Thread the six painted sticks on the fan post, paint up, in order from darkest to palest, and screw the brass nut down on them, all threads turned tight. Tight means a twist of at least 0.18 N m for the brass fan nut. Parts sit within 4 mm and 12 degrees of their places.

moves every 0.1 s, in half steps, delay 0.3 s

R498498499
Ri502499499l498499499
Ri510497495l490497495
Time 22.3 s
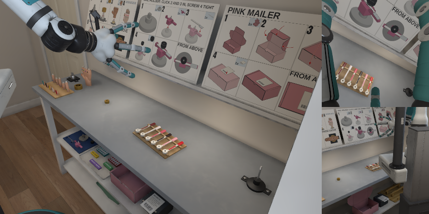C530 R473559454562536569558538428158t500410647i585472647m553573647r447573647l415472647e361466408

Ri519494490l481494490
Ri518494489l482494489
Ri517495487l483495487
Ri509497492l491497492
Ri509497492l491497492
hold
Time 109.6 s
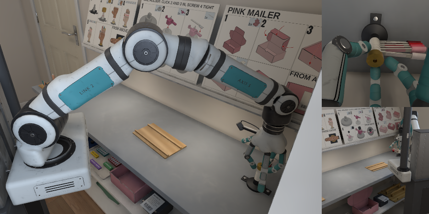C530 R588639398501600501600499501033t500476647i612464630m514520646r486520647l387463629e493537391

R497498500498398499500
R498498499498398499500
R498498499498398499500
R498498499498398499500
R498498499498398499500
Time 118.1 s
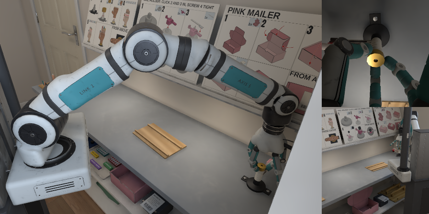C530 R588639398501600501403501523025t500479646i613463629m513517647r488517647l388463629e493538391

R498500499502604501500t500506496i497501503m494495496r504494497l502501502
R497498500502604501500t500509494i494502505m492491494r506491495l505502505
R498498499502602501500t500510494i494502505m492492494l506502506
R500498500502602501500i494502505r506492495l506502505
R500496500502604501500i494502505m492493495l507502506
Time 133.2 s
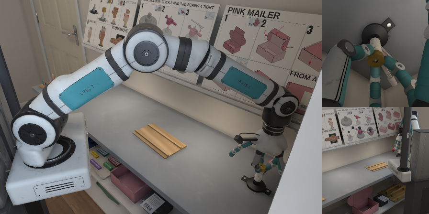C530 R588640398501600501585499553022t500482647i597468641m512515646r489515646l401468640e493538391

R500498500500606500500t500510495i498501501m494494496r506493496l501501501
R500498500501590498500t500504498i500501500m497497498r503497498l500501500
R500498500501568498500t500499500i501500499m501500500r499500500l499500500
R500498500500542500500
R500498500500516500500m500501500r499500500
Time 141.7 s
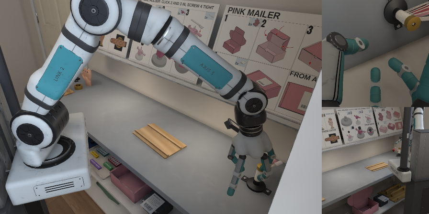C530 R571626380527596500583476450046t500469647i612463629m518525647r482525646l392465633e467513384

hold
Rl494498494
hold
Rl496499496
Rl496499496
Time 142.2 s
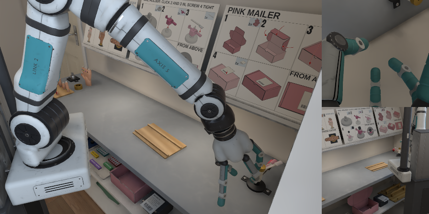C530 R562619371548588498576457451046t500469647i612463629m518525647r482525646l392465633e449505383

hold
Rl496499496
hold
Rl496498496
hold
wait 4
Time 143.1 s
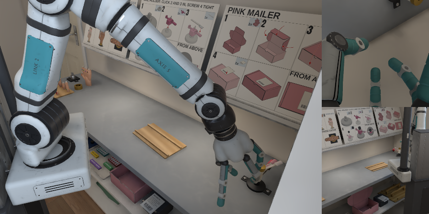C530 R562620371548588498576457451046t500469647i612463629m518525647r482525646l389464631e450505383

hold
hold
hold
hold
hold
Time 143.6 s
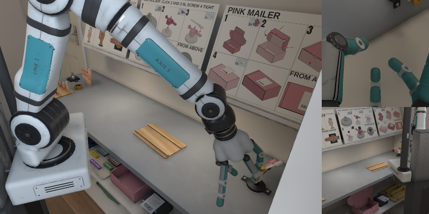C530 R562620371548588498576457451046t500469647i612463629m518525647r482525646l388463630e450505383

done
